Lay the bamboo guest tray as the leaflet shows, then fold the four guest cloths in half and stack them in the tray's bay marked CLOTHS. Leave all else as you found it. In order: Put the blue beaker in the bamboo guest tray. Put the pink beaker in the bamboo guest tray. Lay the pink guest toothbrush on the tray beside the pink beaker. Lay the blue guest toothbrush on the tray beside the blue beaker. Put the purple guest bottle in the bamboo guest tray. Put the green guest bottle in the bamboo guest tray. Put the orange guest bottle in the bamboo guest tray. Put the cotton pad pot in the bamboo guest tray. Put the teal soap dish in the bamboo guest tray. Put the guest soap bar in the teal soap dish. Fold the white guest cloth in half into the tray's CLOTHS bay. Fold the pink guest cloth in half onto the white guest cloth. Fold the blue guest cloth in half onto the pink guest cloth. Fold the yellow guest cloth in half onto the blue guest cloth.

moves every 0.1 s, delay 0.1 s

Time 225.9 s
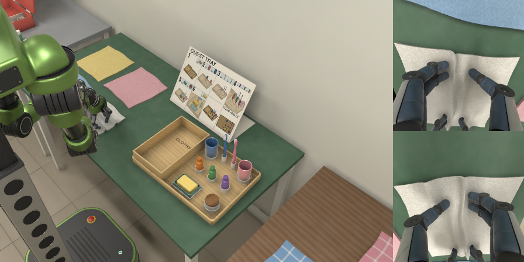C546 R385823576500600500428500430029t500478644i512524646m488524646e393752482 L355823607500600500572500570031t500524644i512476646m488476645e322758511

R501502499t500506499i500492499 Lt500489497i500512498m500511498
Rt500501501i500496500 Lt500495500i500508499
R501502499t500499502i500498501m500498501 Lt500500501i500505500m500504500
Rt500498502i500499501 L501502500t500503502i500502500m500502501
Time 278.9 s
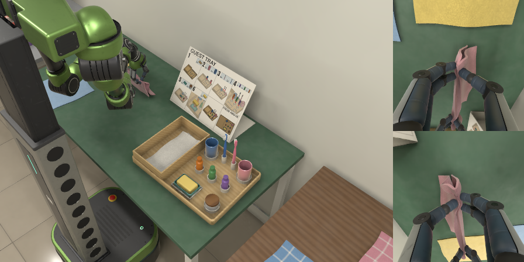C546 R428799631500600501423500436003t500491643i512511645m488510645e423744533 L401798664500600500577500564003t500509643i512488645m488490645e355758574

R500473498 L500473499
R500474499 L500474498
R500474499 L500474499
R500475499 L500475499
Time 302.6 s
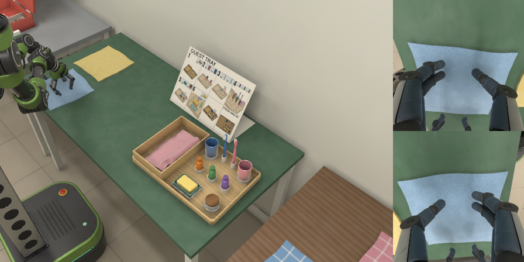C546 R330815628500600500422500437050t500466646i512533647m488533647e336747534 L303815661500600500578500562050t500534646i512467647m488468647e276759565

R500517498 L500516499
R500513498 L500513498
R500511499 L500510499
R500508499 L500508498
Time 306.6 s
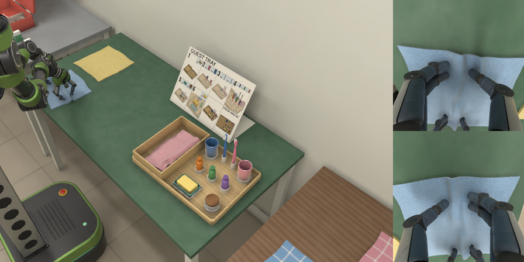C546 R330823629500600500422500437035t500473645i512525646m488525646e336746536 L304823662500600501578500562035t500528645i512475646m488475646e276759565

Rt500507499i500496500m500495500 Lt500494499i500504500m500504500
Rt500513497i500491498m500491498 Lt500489497i500508498m500508498
Rt500515495i500489497m500489497 Lt500487497i500509498m500509498
Rt500513496i500488497m500488497 Lt500488496i500510497m500511497
Rt500506499i500492499m500492499 Lt500493498m500508498
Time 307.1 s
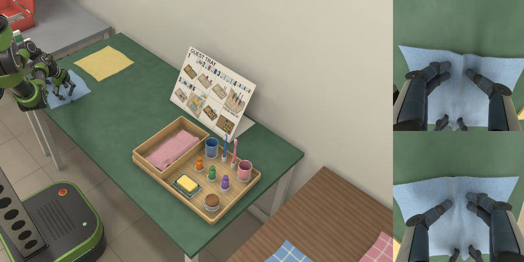C546 R330823628500600500422500437021t500482643i512520645m488521645e336746536 L303823661500600501578500562023t500519643i512479645m488479645e276759565

Rt500504500i500494500m500493499 Lt500494499i500509499m500508499
R501502499t500500501i500498501m500495500 Lt500498501i500505500m500504500
Rt500498502i500499501m500496500 L500501499t500501502i500502501m500502501
Rt500497502i500500501m500498501 L500502499t500503502m500501501
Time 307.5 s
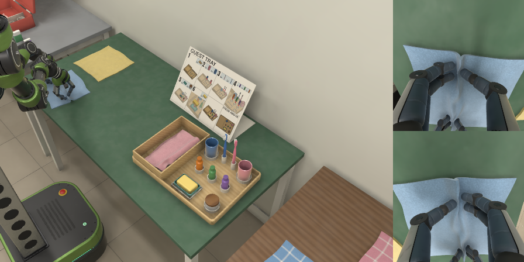C546 R330823628499600500422500437010t500488642i512513644m488516645e336746536 L303823661500600501578500562009t500512642i512486645m488486644e276759565

Rt500497502i500501501 Lt500503502i500501501m500500501
Rt500497502m500499501 Lt500503502i500500501m500499501
Rt500497501i500502501
Rt500496501i500503501m500501500 Lt500504501i500498501m500497501
Rt500494502i500505502m500502501 Lt500506501i500496501m500495501
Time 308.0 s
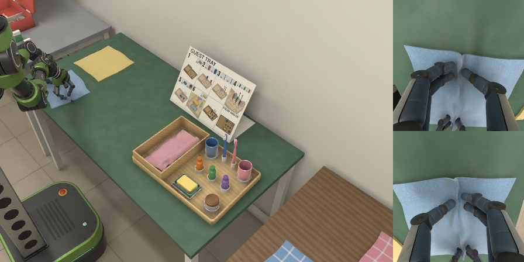C546 R330823628499600500422500437012t500486644i512513645m488516646e336746536 L303823661500600501578500562011t500514644i512486645m488486645e276759565

Ri500506502m500503501 Li500495501
Rt500494502i500506502 Lt500506502i500495501m500494502
R501503498t500494502i500507502m500503501 L500502499t500506502i500495502m500494502
Rt500498501i500502501m500500501 Lt500501501i500499501m500498501
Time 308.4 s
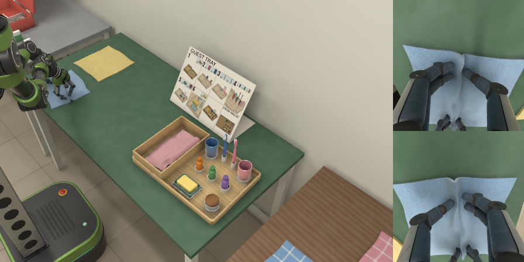C546 R330823629500600501422500437016t500484644i512515645m488518646e336746536 L304823661500600501578499562016t500517644i512484646m488485645e276759565

Rt500503500i500498500m500498500 Lt500496499i500503500m500502500
R500502498t500506498i500496499m500495499 Lt500491496i500507498m500506498
Rt500506498i500495499 Lt500491497
R500503498t500510496i500492498m500491497 Lt500490496i500509497m500508497
Rt500510496i500491497m500490497 Lt500492497i500509497m500508498
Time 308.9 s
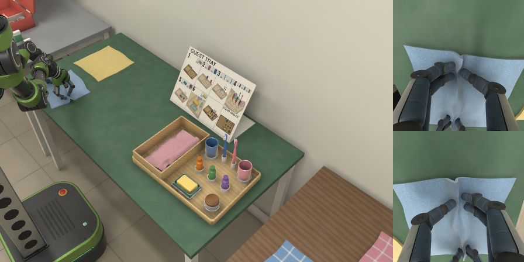C546 R330823628500600500422500437008t500489643i512512645m488516645e336746536 L303823661500600501578500562005t500509642i512487645m488488644e276759565

Rt500509496i500492497m500490497 Li500509497m500508498
Rt500508497i500492497m500490497 Lt500494498i500508498
R502502499 Lm500507498
Rt500508497 L500502500
R502503499i500492497 Lt500493498i500508498m500508498
Rm500491497 Li500508497
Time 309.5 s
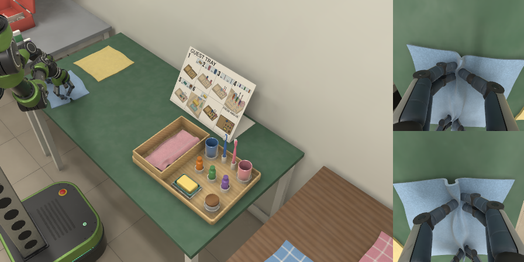C546 R330823628499600500422500437003t500492642i512510644m488513645e336746536 L303823661500600500578500562001t500508642i512490645m488490645e276759565

hold
Lt500492497i500509497m500509497
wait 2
R501502499 L501502500
R501501499 L501501500
R501499499 L501499500
R502497499 L500497500
R501494499t500508496 L500494499i500510497
R501491498i500492497 L500491499t500491497
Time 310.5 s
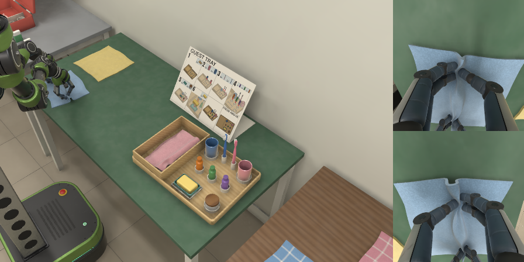C546 R330823629500600500422500437002t500492642i512510644m488511644e336747535 L303822662500600500578500562000t500508642i512491645m488491645e276759565

R500488498 L500488498t500491496m500509497
R500486498 L500485498i500509496
R500483498 L500482499t500490496
R500481498m500492498 L500480499m500509496
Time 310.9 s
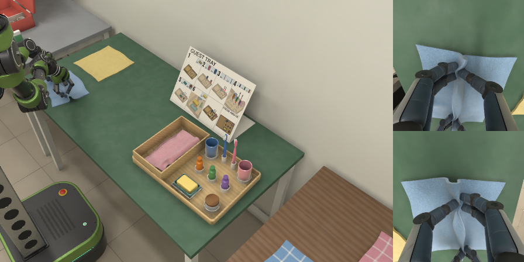C546 R330818628500600500422500437002t500492642i512510644m488511644e336747534 L304818661500600501578500562000t500508643i512491645m488491645e276759565

R500478498 L500478499
R500476499 L499476499i500510496
R500475499t500509496i500492497 L499475499m500510496
R500474499 L499474499t500490495
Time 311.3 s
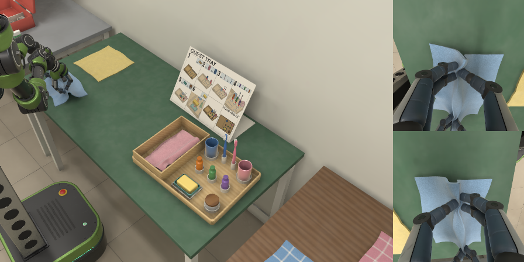C546 R330811628500600500422500437002t500492642i512510644m488511645e336748533 L303811661500600501578500562000t500507643i512491646m488491645e276759565

R500474498 L500474499
R500474499i500491497 L500474499
R500474498 L500474499
R500474499m500492497 L500474499
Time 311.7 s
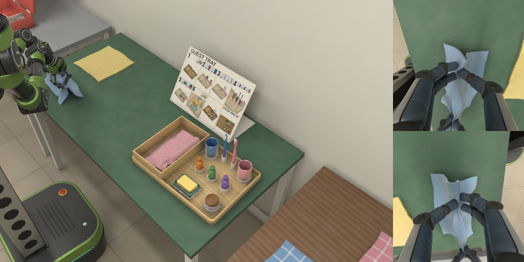C546 R330803628500600500422500437001t500491642i512509645m488510645e336748533 L303803661500600501578499562000t500507643i512491646m488491645e276759565

R500473499 L500473500
R500474499 L500473499
R500474499 L500473499
R500474498 L500474499
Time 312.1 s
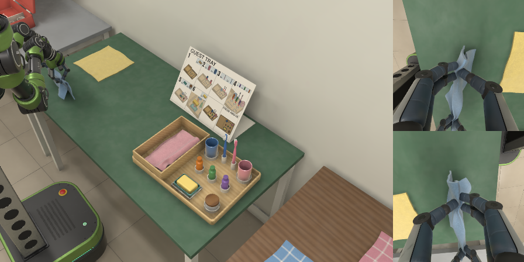C546 R330794628500600500422500437001t500491642i512509645m488510645e336748533 L304794661500600501578499562000t500507643i512491646m488491645e276759567

R500474498 L500474499
R500475498 L499476499
R500478498 L499478499
R500482499 L499481499
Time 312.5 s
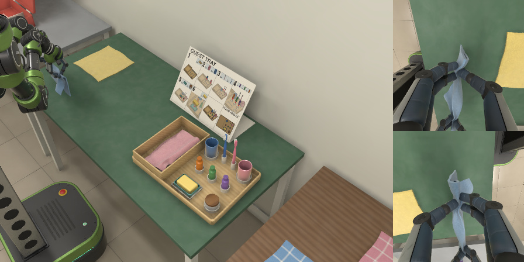C546 R330786628500600501422500437001t500491642i512509645m488510645e336747534 L303786661500600501578499562000t500507643i512491646m488491645e276759569

R500486499 L500486499
R500490499 L500490499
hold
hold
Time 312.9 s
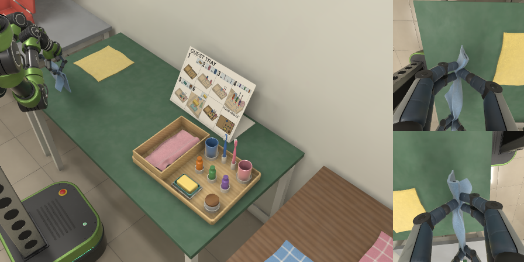C546 R330783628500600500422500437001t500491642i512509645m488510645e336747535 L303783662500600501578500562000t500507643i512491646m488491645e277759571

hold
hold
hold
hold
